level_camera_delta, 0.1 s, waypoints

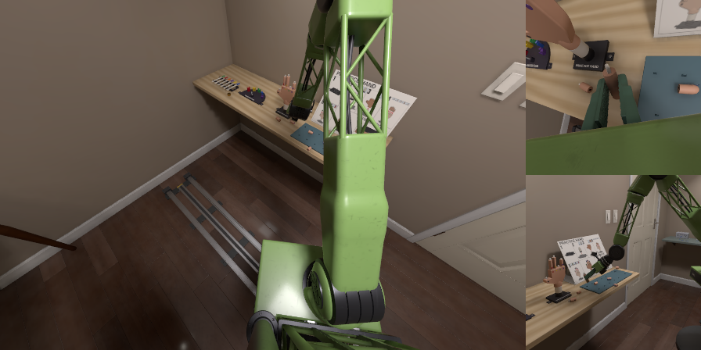R 195 634 876, 12 67 73, 92 21 -34, 17. Base. Camera 725, 0 82 58, 100 0 0

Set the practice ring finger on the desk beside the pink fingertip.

R479508502516496489483 B500500500
